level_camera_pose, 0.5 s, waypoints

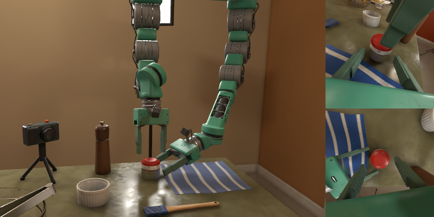R -32 313 950, 1 98 -18, -90 -7 -44, 76. L -5 374 962, -80 37 -47, -50 0 87, 78. Camera 403, 0 18 98, 100 -2 0
R492578487501598482410493456076 L499594490420537453450500587078

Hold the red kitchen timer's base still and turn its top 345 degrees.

R492587486500600500416500446036 L492597486420538453449500586038
